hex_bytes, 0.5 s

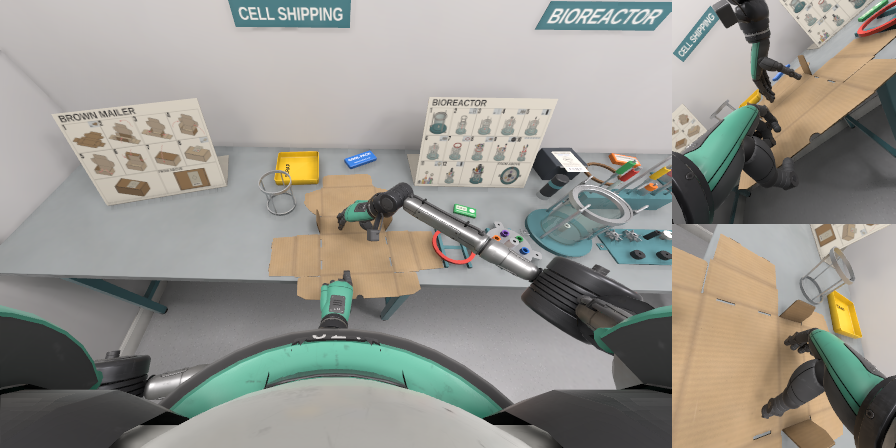R 69 599 381, 14 99 2, -89 12 45, 96, tips 15 -12 123, 21 106 124, 4 106 125, -13 107 122, -28 104 102. L 22 620 191, 4 93 37, -11 37 -92, 28, tips 16 -17 107, 16 -77 108, 6 -44 74, -10 -40 66, -21 -40 59. Base. Head 0 54. Camera 639, 0 83 56, 100 0 0

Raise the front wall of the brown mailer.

82282296680080080000080080080080080080080080080080080080080080080080784190690A801809B54800800800800800800800800800800800800800800800800800800800800
